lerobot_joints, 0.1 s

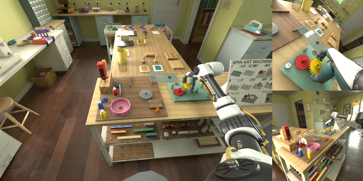R joints 24 54 76 52 -67 -3, 499 -600 90, 0 0 -100, 99 -16 0, 56, tips 15 10 125, 24 81 125, 6 81 125, -11 43 56, -22 42 51. Torso joints 390. Base. Head -23 42. Camera 75 -39 617, 67 -28 -69, -39 -92 0
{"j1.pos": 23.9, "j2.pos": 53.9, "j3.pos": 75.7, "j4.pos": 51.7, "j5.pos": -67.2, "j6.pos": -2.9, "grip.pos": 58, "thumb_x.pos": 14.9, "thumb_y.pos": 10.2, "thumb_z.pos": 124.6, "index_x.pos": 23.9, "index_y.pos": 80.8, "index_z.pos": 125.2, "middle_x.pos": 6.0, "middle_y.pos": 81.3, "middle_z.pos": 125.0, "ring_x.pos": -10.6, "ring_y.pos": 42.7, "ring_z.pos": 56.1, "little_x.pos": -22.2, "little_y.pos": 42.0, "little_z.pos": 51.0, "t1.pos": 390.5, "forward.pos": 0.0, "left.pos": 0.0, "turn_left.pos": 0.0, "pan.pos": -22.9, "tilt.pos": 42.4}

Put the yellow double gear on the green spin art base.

{"j1.pos": 23.9, "j2.pos": 53.5, "j3.pos": 75.0, "j4.pos": 51.5, "j5.pos": -66.6, "j6.pos": -3.4, "grip.pos": 43, "thumb_x.pos": 15.8, "thumb_y.pos": 25.5, "thumb_z.pos": 123.5, "index_x.pos": 22.7, "index_y.pos": 72.6, "index_z.pos": 124.4, "middle_x.pos": 6.3, "middle_y.pos": 74.5, "middle_z.pos": 123.5, "ring_x.pos": -10.8, "ring_y.pos": 42.9, "ring_z.pos": 55.7, "little_x.pos": -21.5, "little_y.pos": 41.3, "little_z.pos": 50.7, "t1.pos": 390.5, "forward.pos": 0.0, "left.pos": 0.0, "turn_left.pos": 0.0, "pan.pos": -22.8, "tilt.pos": 42.4}
